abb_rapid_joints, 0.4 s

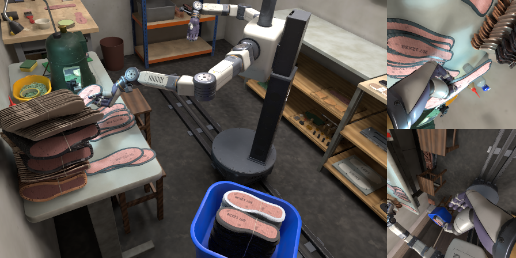R joints 82 48 -81 82 -43 79 -90, 535 -113 924, -41 91 1, 12 7 -99, 46, tips 15 16 125, 21 77 126, 4 78 126, -12 78 122, -27 81 109. L joints 70 86 -75 80 -134 45 46, 573 756 916, 81 58 4, 6 -15 99, 0, tips 16 -38 124, 21 -53 126, 4 -51 123, -13 -47 121, -28 -49 110. Torso joints 547. Base. Camera -294 1535 1706, 31 -69 -65, -89 -46 6
T_ROB_R: MoveAbsJ [81.9,47.7,-81.4,81.6,-42.7,79.1,-89.5], vmax, fine, tool0;
T_ROB_R: g_MoveTo 46.4;
T_ROB_R: Set_thumb [15.1,16.0,124.6];
T_ROB_R: Set_index [21.1,77.2,125.8];
T_ROB_R: Set_middle [3.5,77.7,125.7];
T_ROB_R: Set_ring [-12.4,78.2,121.5];
T_ROB_R: Set_little [-27.1,80.5,109.2];
T_ROB_L: MoveAbsJ [70.2,85.5,-74.9,79.7,-134.3,44.5,45.9], vmax, fine, tool0;
T_ROB_L: g_MoveTo 0.0;
T_ROB_L: Set_thumb [15.8,-38.2,124.4];
T_ROB_L: Set_index [20.9,-53.3,126.4];
T_ROB_L: Set_middle [3.9,-50.7,123.4];
T_ROB_L: Set_ring [-13.2,-46.8,121.3];
T_ROB_L: Set_little [-27.8,-48.9,109.6];
Set_torso [546.9];
Set_base [0.0,0.0,0.0];

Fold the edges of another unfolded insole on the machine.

T_ROB_R: MoveAbsJ [81.9,47.6,-81.4,81.5,-42.7,79.1,-89.5], vmax, fine, tool0;
T_ROB_R: Set_thumb [15.1,16.1,124.6];
T_ROB_R: Set_index [21.1,77.4,125.9];
T_ROB_R: Set_middle [3.6,77.9,125.8];
T_ROB_R: Set_ring [-12.4,78.3,121.5];
T_ROB_R: Set_little [-27.4,79.9,109.1];
T_ROB_L: MoveAbsJ [72.4,80.4,-75.3,69.9,-131.9,43.0,40.6], vmax, fine, tool0;
T_ROB_L: Set_thumb [16.4,-54.3,117.7];
T_ROB_L: Set_index [20.0,-42.6,122.3];
T_ROB_L: Set_middle [4.1,-48.4,122.3];
T_ROB_L: Set_ring [-12.0,-44.1,119.9];
T_ROB_L: Set_little [-27.7,-48.9,109.6];
Set_base [0.1,-0.1,0.0];
